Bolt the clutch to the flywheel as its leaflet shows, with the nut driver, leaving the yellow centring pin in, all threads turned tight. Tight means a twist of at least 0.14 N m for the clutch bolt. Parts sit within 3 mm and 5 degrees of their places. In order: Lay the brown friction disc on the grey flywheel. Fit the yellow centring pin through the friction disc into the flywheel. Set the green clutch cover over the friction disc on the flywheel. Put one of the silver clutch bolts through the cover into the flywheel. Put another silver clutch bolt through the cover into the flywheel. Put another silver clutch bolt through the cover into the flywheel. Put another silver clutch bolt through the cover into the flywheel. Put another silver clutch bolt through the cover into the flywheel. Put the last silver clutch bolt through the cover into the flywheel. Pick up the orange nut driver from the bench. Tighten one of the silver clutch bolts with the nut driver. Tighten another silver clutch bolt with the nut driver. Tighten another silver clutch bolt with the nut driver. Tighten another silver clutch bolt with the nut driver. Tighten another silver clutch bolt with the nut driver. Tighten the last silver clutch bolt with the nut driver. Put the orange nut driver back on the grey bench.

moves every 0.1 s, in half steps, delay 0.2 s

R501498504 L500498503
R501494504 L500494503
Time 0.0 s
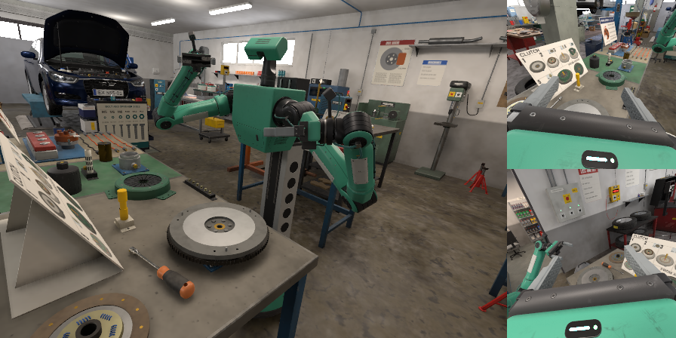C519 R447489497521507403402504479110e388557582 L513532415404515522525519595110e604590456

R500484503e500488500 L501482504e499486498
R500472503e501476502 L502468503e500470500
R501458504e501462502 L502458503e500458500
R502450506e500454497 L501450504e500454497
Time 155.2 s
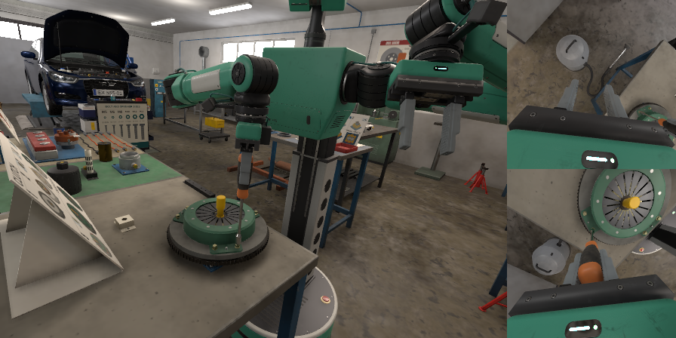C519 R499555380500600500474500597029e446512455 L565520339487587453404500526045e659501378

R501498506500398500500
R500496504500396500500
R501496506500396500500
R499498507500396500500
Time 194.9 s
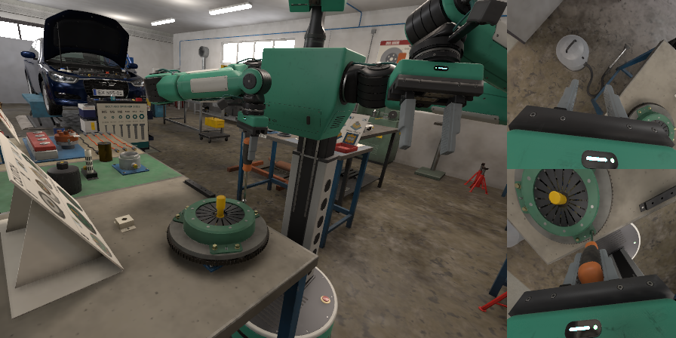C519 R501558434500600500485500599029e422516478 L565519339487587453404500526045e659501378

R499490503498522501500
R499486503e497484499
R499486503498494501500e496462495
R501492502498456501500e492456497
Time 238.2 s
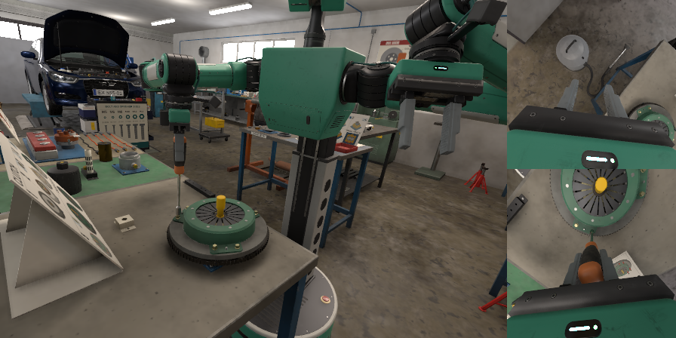C519 R455556410500600501555500417029e412505492 L565519339487587453404500526045e659501378

R497496503500400500500
R497498503500418500500
R497500503500440500500
R497502503500468500500
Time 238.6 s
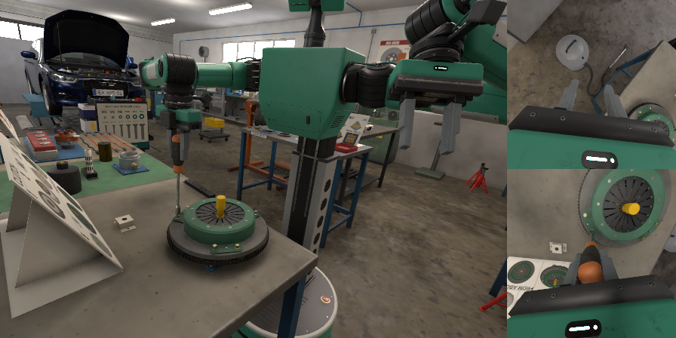C519 R454556410500600500595500468029e412504492 L565519339487587453404500526045e659501378

R499504503
R499508503
R500510504
R500506504
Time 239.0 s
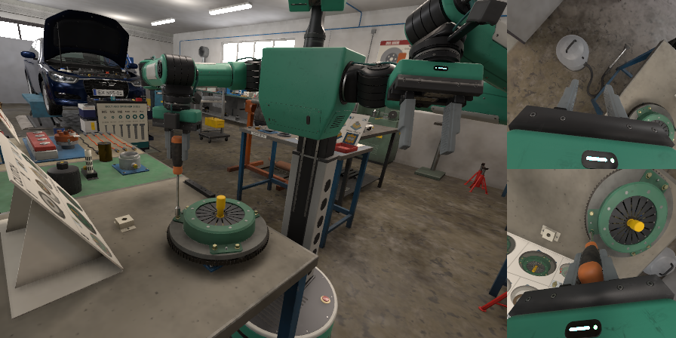C519 R454557410500600500599500488029e412504492 L565519339487587453404500526045e659501378

hold
hold
R501498502500544500500
R503498503500590500500
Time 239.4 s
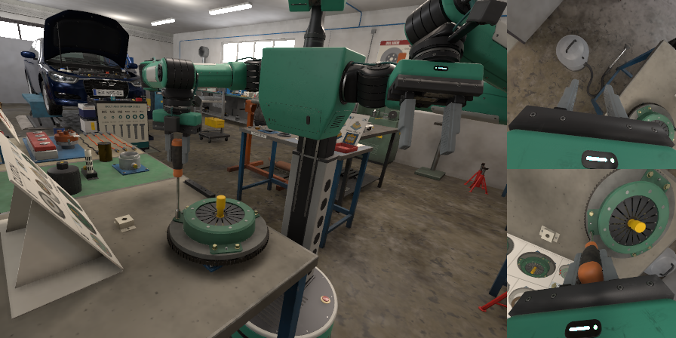C519 R454558410500600500599500487029e411505493 L565519339487587453404500526045e659501378

R503498503500608500500
R503498503500606500500
R503498501500608500500
R504498500500610500500
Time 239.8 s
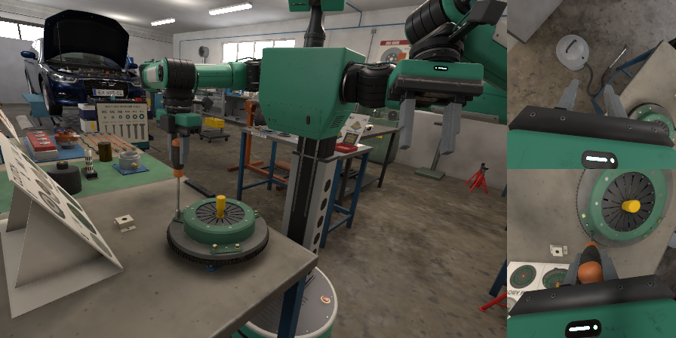C519 R454558410500600500566500424029e412507492 L565520339487587453404500526045e659501378

R502498499500608500500
R502498499499608498500
R502498499497606499500
R502498499498606501500
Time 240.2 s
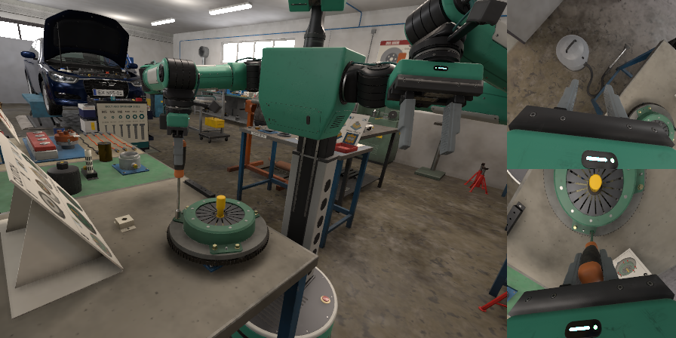C519 R455558409500600501499501400029e413508491 L565519339487587453404500526045e659501378

R500498500497608499500
R497498499497610499500
R497498499497608499500
R497498499497608499500
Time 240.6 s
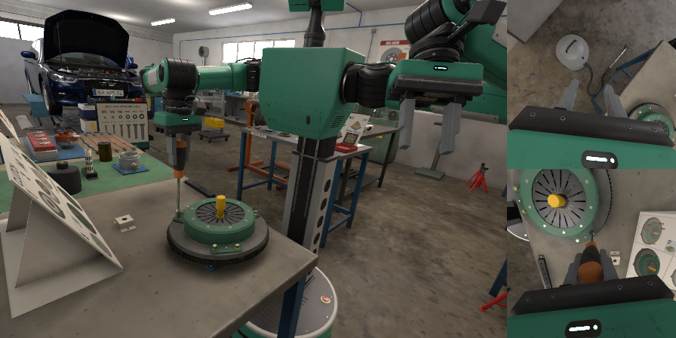C519 R455558409500600500427500432029e413511491 L565519339487587453404500527045e659501378

R497498499497608499500
R496498502497608499500
R496498502496608500500
R497498503496606502500
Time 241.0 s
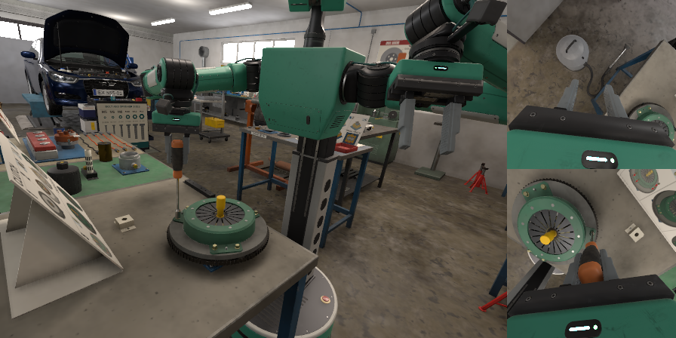C519 R454558408500600501401500517029e414513490 L565519339487587453404500526045e659501378

R496498502498608501500
R495498504498610501500
R496498506496608502500
R496498506496608502500e501508502
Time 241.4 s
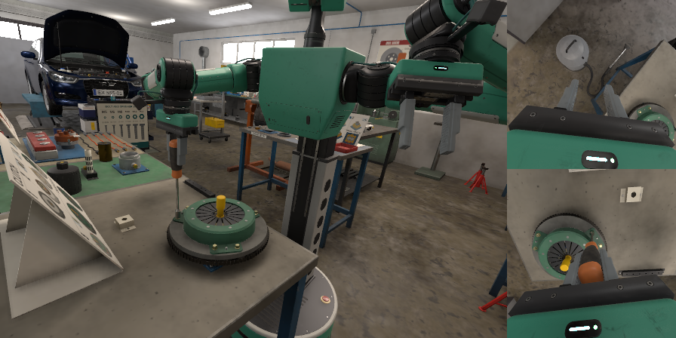C519 R453558408500600501444499583029e414516491 L565519339487587453404500526045e659501378

R496498506498608501500
R498498505498608501500
R501498506498610501500
R501496506498600501500
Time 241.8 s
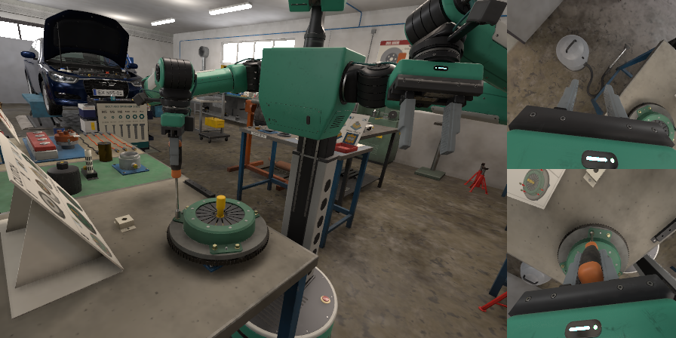C519 R453558409500600500522500598029e414519491 L565519339487587453404500526045e659501378

R500492504498562501500
R500490504498524501500
R499486503
R499486503500492500500
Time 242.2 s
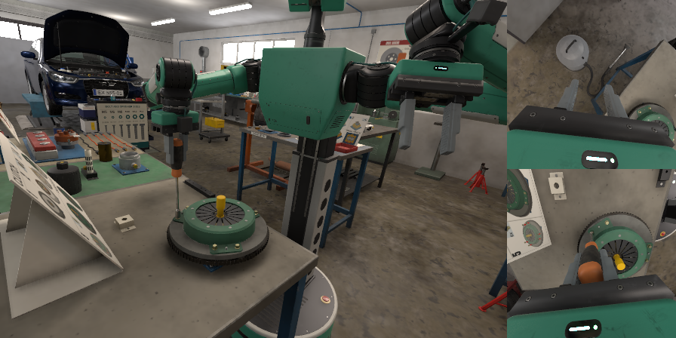C519 R453558410500600500565500576029e415520492 L565519339487587453404500526045e659501378

R500490500501456502500e497480495
R500496500501418502500e492460497
R500498500500400500500
R500498500499396498500
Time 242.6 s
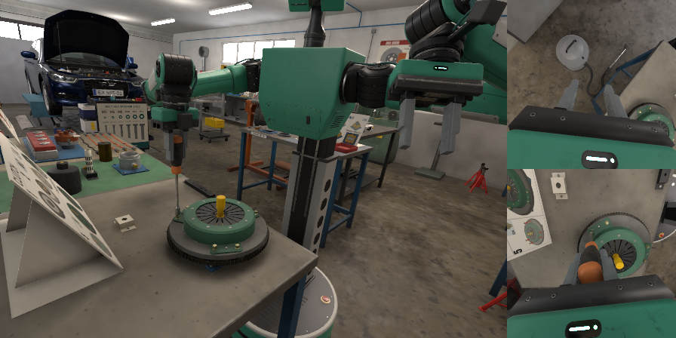C519 R453556409499600500546500589029e414516491 L565519339487587453404500526045e659501378

R500498500500396500500
R500496500500396500500
R502498499500396500500
R503498501500398500500
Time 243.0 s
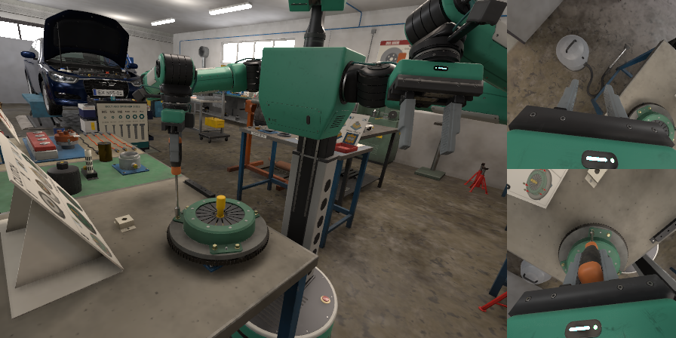C519 R453556409500600500461500592029e413512491 L565519339487587453404500526045e659501378

R504498500500396500500
R505496502500396500500
R503498503500396500500
R502498504500396500500
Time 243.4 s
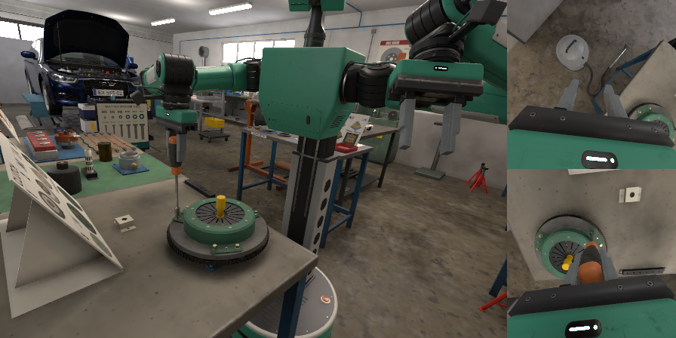C519 R454556408500600500408500538029e413510491 L565519339487587453404500526045e659501378

R503498505500396500500
R504496505500396500500
R504498505500396500500
R503498505502396499500
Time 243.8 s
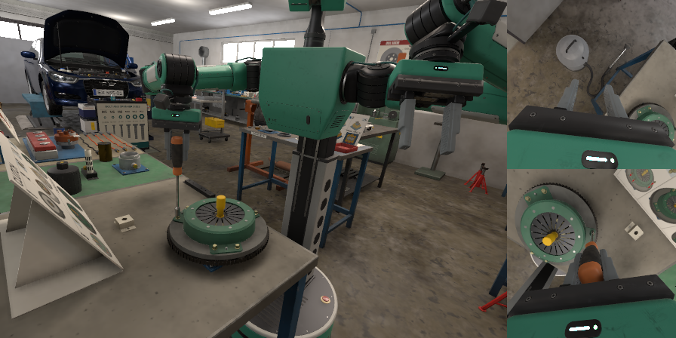C519 R454556408500600499408500462029e413508491 L565519339487587453404500526045e659501378

R502498508502396499500
R502496508500396500500
R501496506500396500500
R499498507500396500500
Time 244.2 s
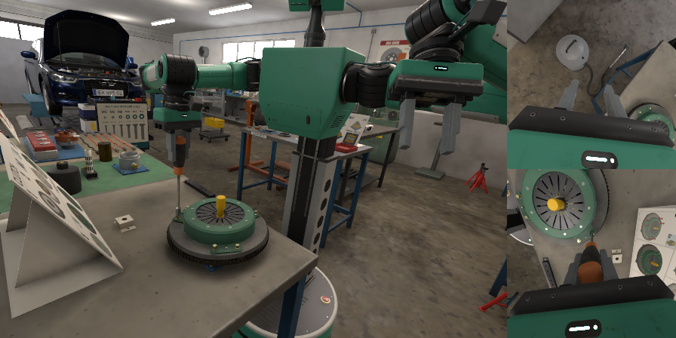C519 R455556409501600500462500408029e412506491 L565520339487587453404500526045e659501378

R499498507500396500500
R499498507500398500500
R498498505500396500500
R496498506502396499500
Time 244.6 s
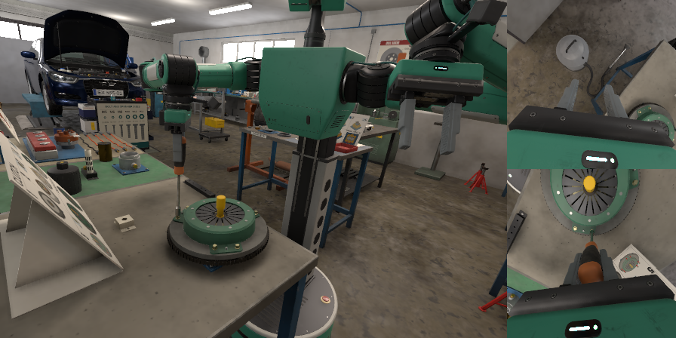C519 R455556410500600500529500404029e412505492 L565519339487587453404500526045e659501378

R496496506503398501500
R495496504500400500500
R497498503500418500500
R497500503500440500500
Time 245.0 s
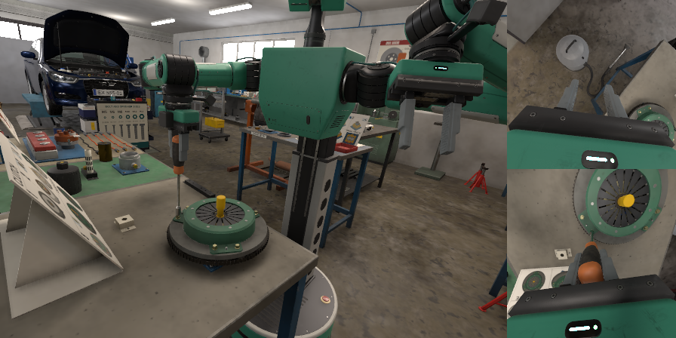C519 R454556410500600501592500460029e412504492 L565519339487587453404500526045e659501378

R499500503500466500500
R499504503
R499508503
R500510504
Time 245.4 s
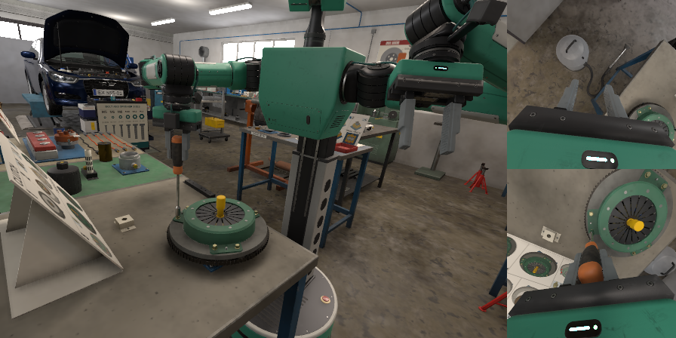C519 R454556410500600501599500488029e412504492 L565519339487587453404500526045e659501378

R500506504
hold
hold
R502498504500546500500
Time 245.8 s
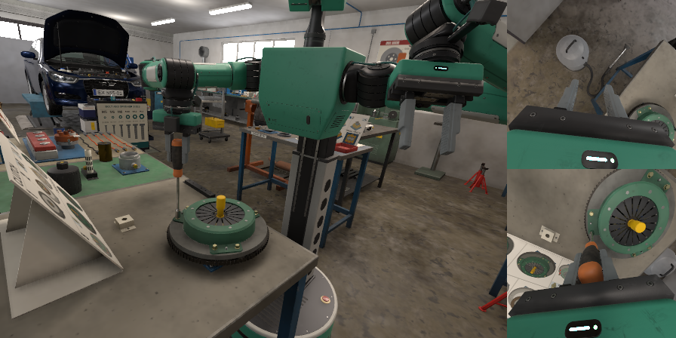C519 R454558410500600500599500488029e412505492 L565519339487587453404500526045e659501378

R503498503500590500500e501498497
R503498503500606500500
R503498503500608500500
R503498501500608500500
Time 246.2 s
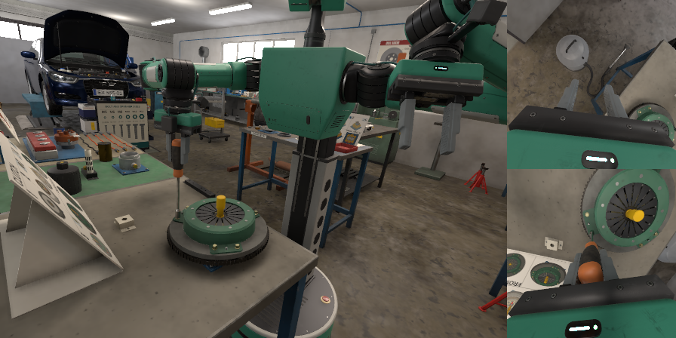C519 R454558410500600501579500439029e412504492 L565520339487587453404500526045e659501378

R504498500500608500500
R503498501500608500500
R503498501497608499500
R502498499497608499500
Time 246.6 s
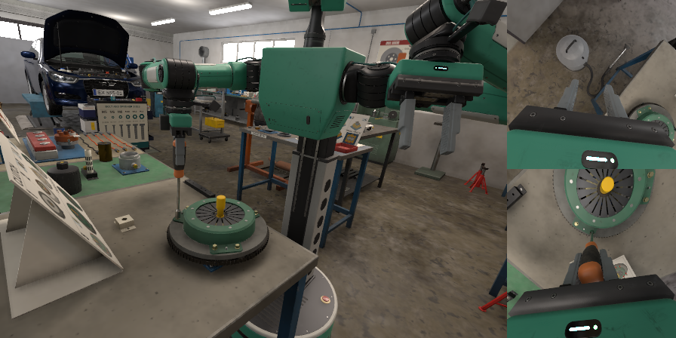C519 R455558410500600501510501401029e412506491 L565519339487587453404500526045e659501378

R501498497499608498500
R499498498499608498500
R499498498497608499500
R498498501497608499500
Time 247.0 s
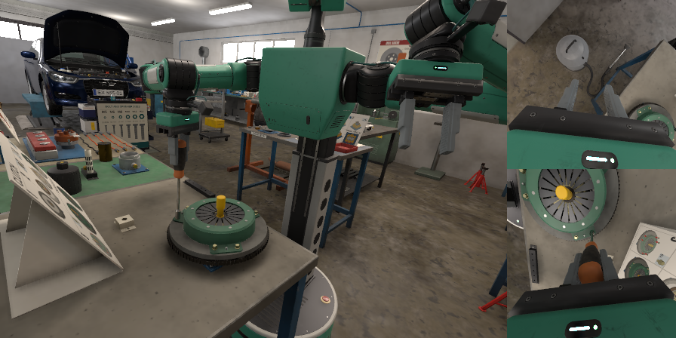C519 R455558409500600501442501418029e413508491 L565519339487587453404500527045e659501378

R498498501497608499500
R496498500497608499500
R496498500497608499500
R496498502497608499500
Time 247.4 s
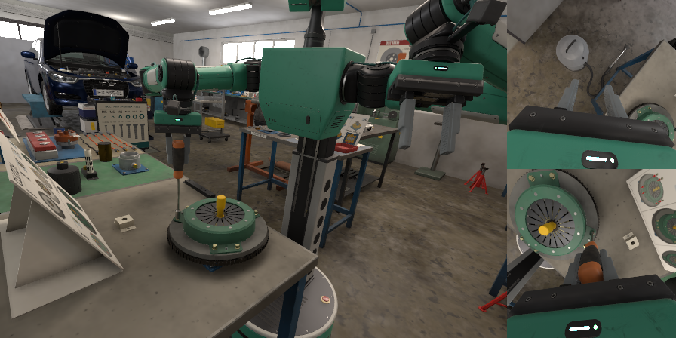C519 R454558408500600500401500486029e413510491 L565519339487587453404500526045e659501378

R497498503496608502500
R497498503498608501500
R495498504498608501500
R495498504498608501500
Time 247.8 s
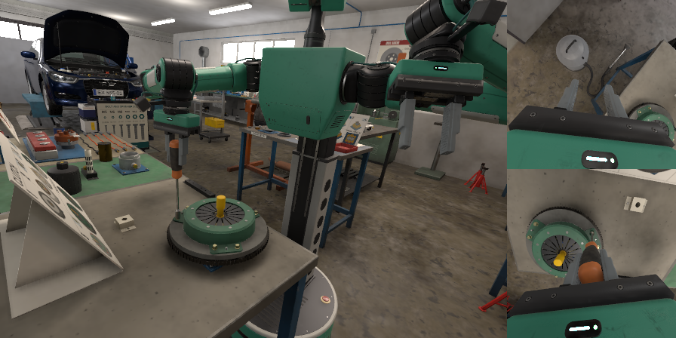C519 R454558408500600500422500562029e413513491 L565519339487587453404500526045e659501378

R496498506498608501500
R499498507496610502500
R499498507498608501500
R499498507498608501500
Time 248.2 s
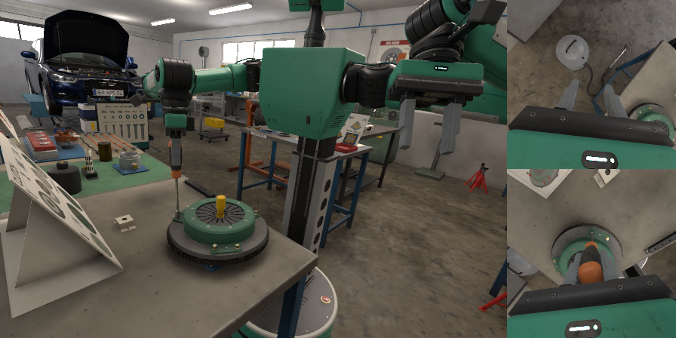C519 R453558409500600501492499600029e414516492 L565519339487587453404500526045e659501378

R501498506498602501500
R500494504498562501500
R499488503500522500500
R499486503
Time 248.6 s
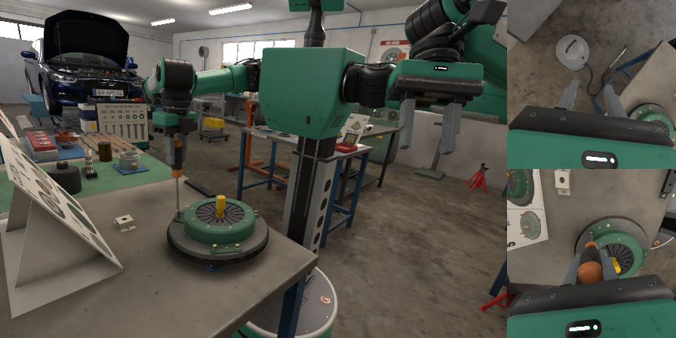C519 R453558410500600500562500578029e414519492 L565519339487587453404500526045e659501378

R500486504499492503500
R499490503498456501500
R500496500500418500500
R499498498502400499500
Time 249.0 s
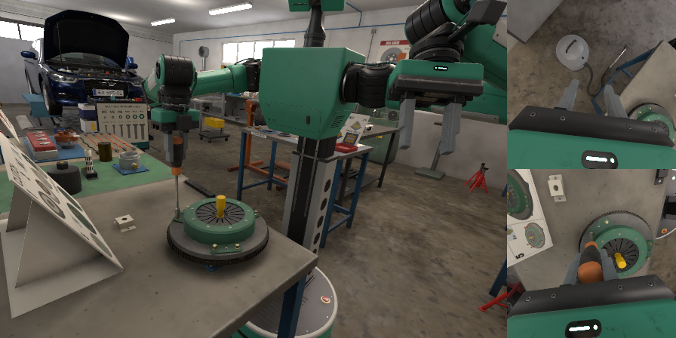C519 R453556410499600500560501580029e414517492 L565519339487587453404500526045e659501378

R501498497500396500500
R502498499500396500500
R501498502500396500500
R503498501500396500500
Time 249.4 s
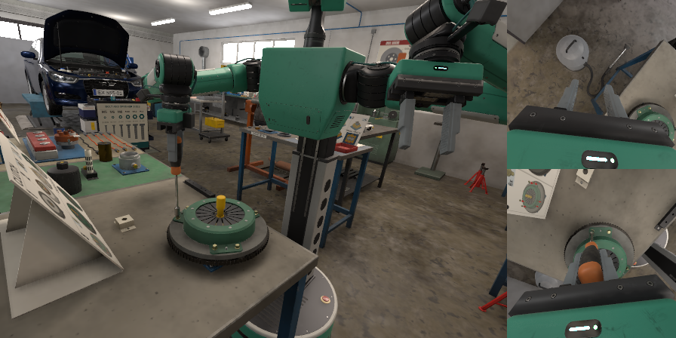C519 R453556409500600500490500600029e414514491 L565520339487587453404500526045e659501378

R502496499500396500500
R503496501500396500500
R503498503500396500500
R503498503500396500500
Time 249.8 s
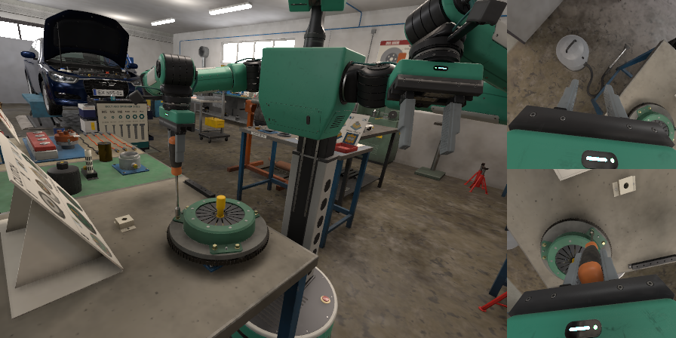C519 R453556408500600500423500564029e413511491 L565519339487587453404500526045e659501378

R503498503500396500500
R504498505500396500500
R504496505500398500500
R503496505500398500500
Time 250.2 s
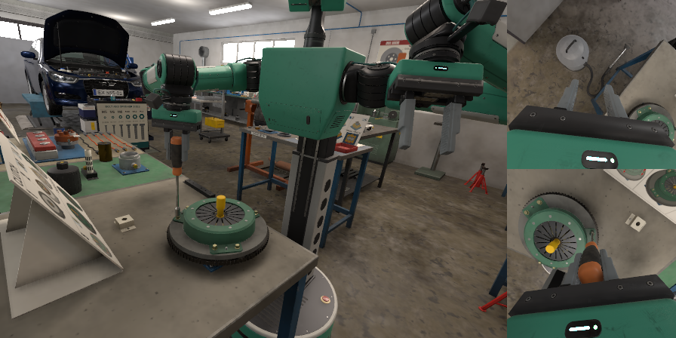C519 R454556408500600500401500490029e413509491 L565519339487587453404500526045e659501378

R503498505502396499500
R502498508502396499500
R502498508500396500500
R501498506500396500500
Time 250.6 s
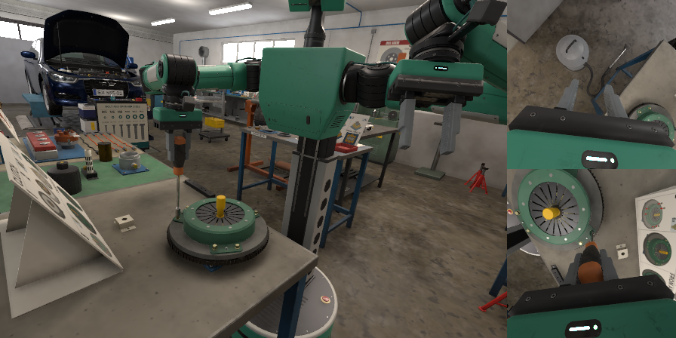C519 R455556409500600500437500423029e413508491 L565519339487587453404500526045e659501378

R501496506500396500500
R499498507502396499500
R497498508502398499500
R496498506500398500500
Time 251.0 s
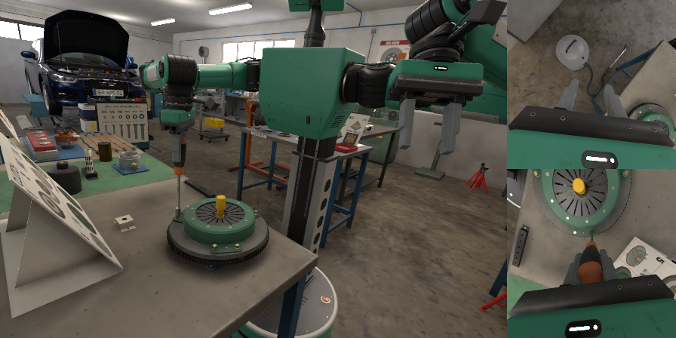C519 R455556410500600500510500400029e412506491 L565519339487587453404500526045e659501378

R498496505500396500500
R498496505500396500500
R495498504500400500500
R495498504500416500500
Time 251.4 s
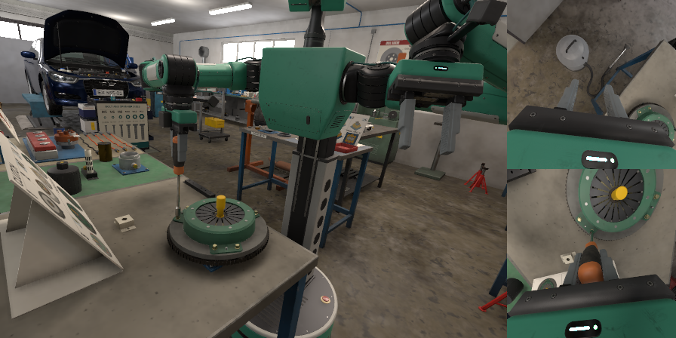C519 R455556410500600501577500436029e412505492 L565519339487587453404500526045e659501378

R497498503500440500500
R499500503501468502500
R499504503
R499508503
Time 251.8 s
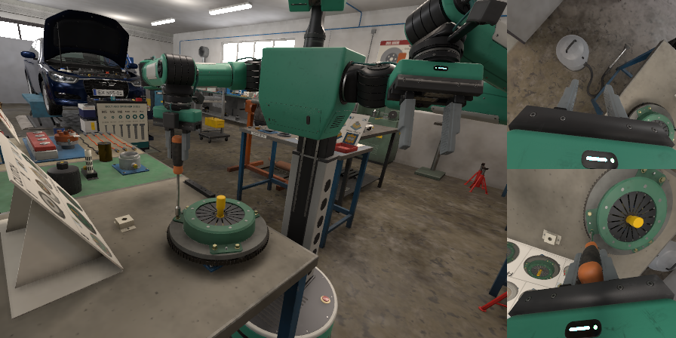C519 R454556410500600500599500486029e412504492 L565519339487587453404500526045e659501378

R500510504
R500510504
hold
hold
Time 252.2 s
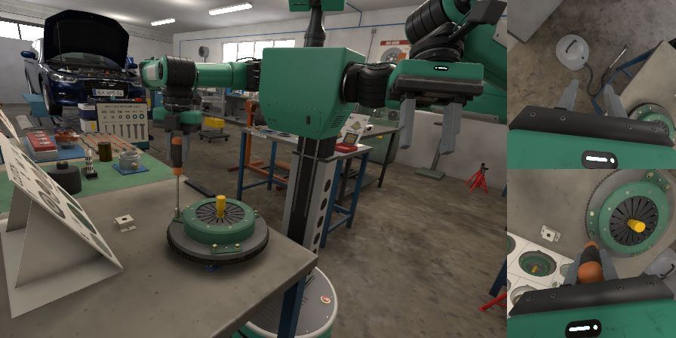C519 R454557410499600501599501488029e412504492 L565519339487587453404500526045e659501378

R499502503
R500494504
R502496504
R503498503
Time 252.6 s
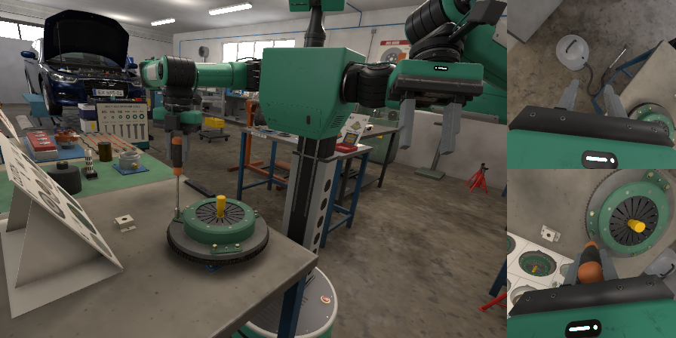C519 R454557410500600501599501488029e412504492 L565520338487587453404500526045e659501378

R503504503
R502508504
R499506503
hold
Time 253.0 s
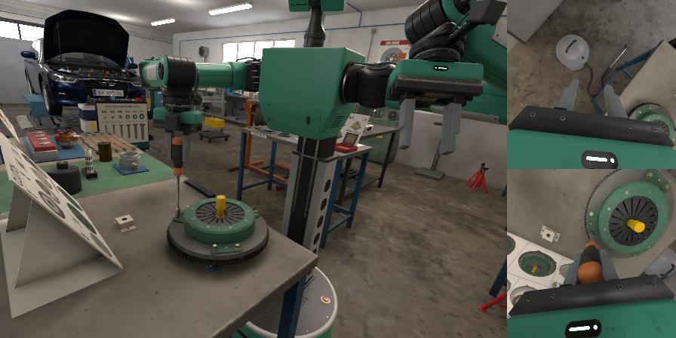C519 R454558410499600501599501488029e412505492 L565519339487587453404500526045e659501378

hold
hold
R502498504500542500500
R503498503499586498500
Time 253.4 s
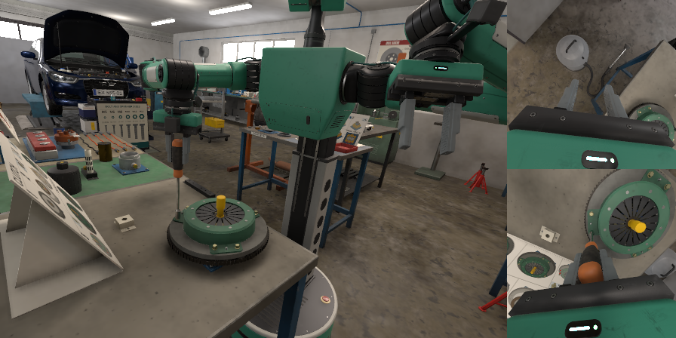C519 R454558410500600501599500488029e412505492 L565519339487587453404500526045e659501378

R503498503499604498500
R503498503499602498500
R503498503500602500500
R504498500500602500500
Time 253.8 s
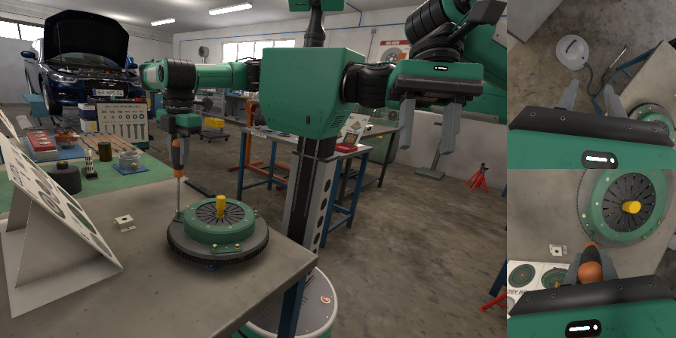C519 R455558410500600501574500433029e412507492 L565519339487587453404500526045e659501378

R504498500499604498500
R502498499499604498500
R502498499497604499500
R502498499497604499500
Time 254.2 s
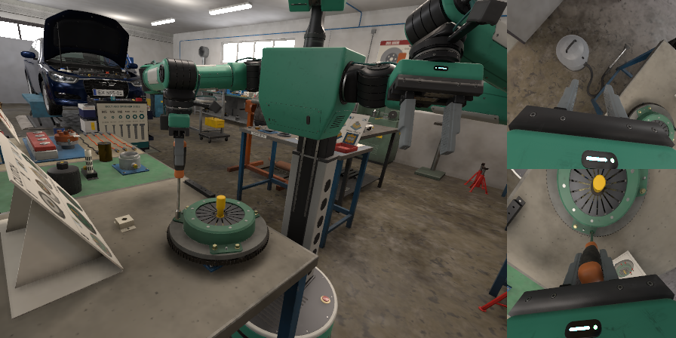C519 R455558410500600501506501400029e413508491 L565519339487587453404500526045e659501378

R500498500497604499500
R499498498497604499500e503504497
R499498498497602499500
R497498499497604499500
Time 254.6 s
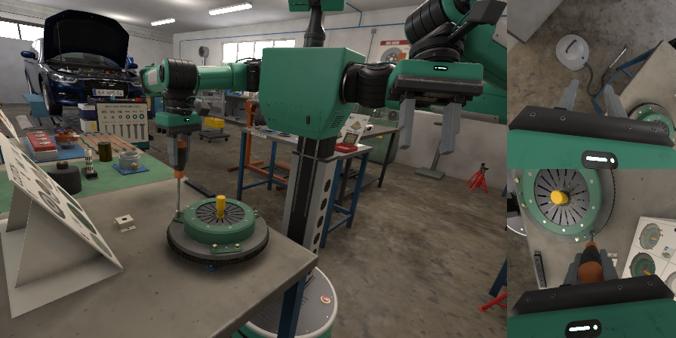C519 R455558409500600500434500425029e413510490 L565519339487587453404500527045e659501378

R497498499497602497500
R496498502497602499500
R496498502497602499500
R496498502496604500500
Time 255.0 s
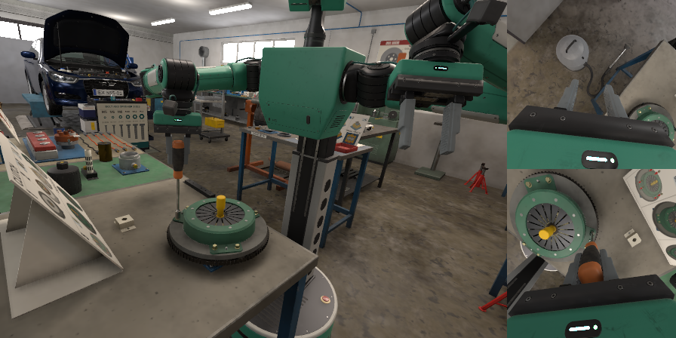C519 R454559408500600501400500492029e414512490 L565519339487587453404500526045e659501378

R497498503496604500500
R497498503497602499500
R497498503497602499500
R497498503498604501500
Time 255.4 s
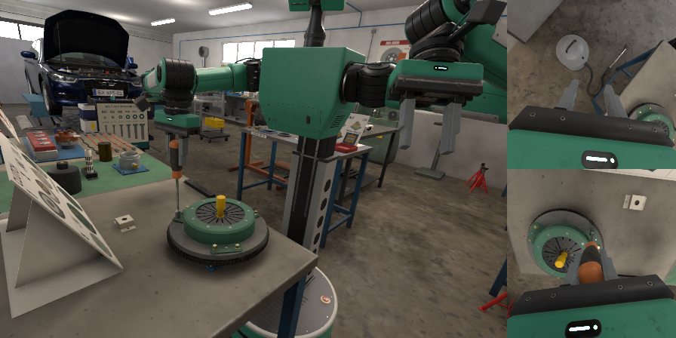C519 R453559408500600500430499572029e414514491 L565519339487587453404500526045e659501378

R498498505498604501500
R498498505497600499500
R499498507496588500500
R500498504498574501500
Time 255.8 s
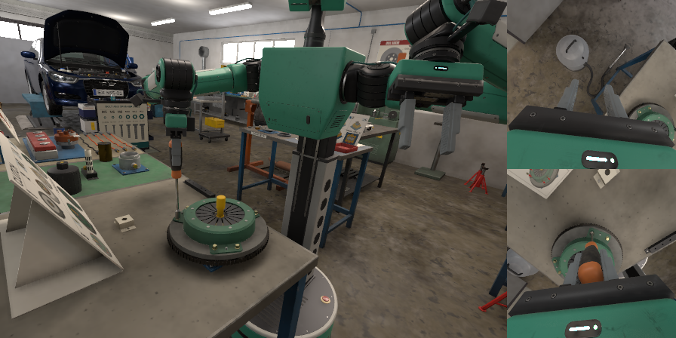C519 R453559409499600501491499600029e414517491 L565519339487587453404500526045e659501378

R499498503498556501500
R499498503498540501500
R499498503497522499500
hold
